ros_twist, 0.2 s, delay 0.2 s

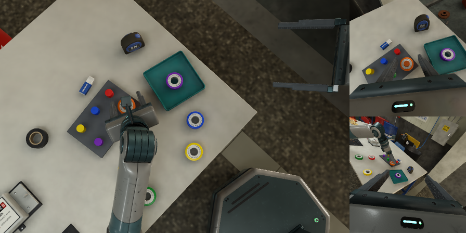R 571 -147 254, 66 68 -32, 75 -60 28, 128. L 744 220 66, 62 -13 -78, -20 -98 0, 72. Camera 494 216 921, 15 -10 -98, -57 -82 0

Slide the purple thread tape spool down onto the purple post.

right_twist: {linear: {x: 0.000, y: 0.000, z: 0.000}, angular: {x: 0.00, y: 0.00, z: 0.00}}
right_gripper: {position: 0.128}
left_twist: {linear: {x: -0.026, y: -0.218, z: -0.004}, angular: {x: -0.01, y: -0.05, z: -0.36}}
left_gripper: {position: 0.072}
